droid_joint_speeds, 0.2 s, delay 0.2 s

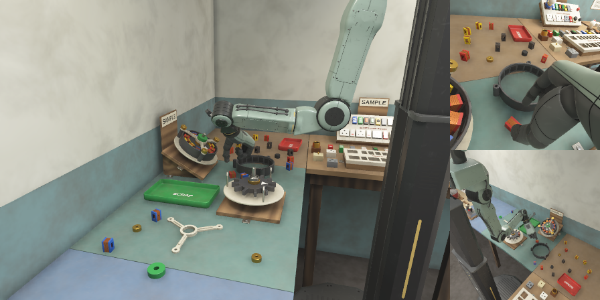R joints -8 4 91 -40 -108 140, 485 -99 89, 31 -24 -92, -66 -75 -3, 23, tips 19 27 148, 20 86 150, 8 52 89, -13 48 80. Torso joints 795. Base. Camera 204 1029 512, 26 -91 -32, -96 -27 0

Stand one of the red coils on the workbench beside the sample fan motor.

[0.05, 0.32, -0.58, 0.12, -0.18, 0.69, 0.80, 0.000, 0.000, 0.000, 0.000, 0.000, 0.000, 0.000, 0.000, 0.000, 0.000, 0.000, 0.000, 0.000, 0.000, 0.000, 0.00]
